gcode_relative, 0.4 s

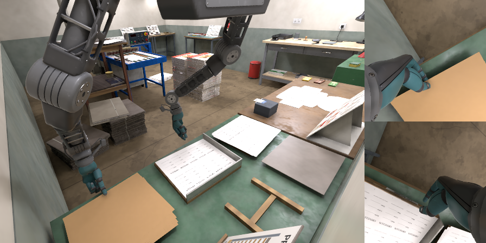R 198 -31 876, -82 3 -56, 56 -12 -82, 6, tips 15 32 124, 16 62 125, 6 44 74, -10 40 66. L 152 431 855, -82 -5 -57, -56 -10 82, 0, tips 15 -38 125, 16 -56 126, 7 -44 74, -10 -40 66. Base. Camera -438 484 1465, 67 -53 -51, -64 -77 -4

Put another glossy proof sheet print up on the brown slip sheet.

T1 G91 G1 X-2.6 Y-95.4 Z-11.7 A-0.1 B-0.3 C3.3 S6.4
T2 G91 G1 X-1.3 Y0.0 Z22.8
T2 M100 (thumb) -0.2 -6.1 0.1
T2 M100 (index) 0.5 5.3 -1.2
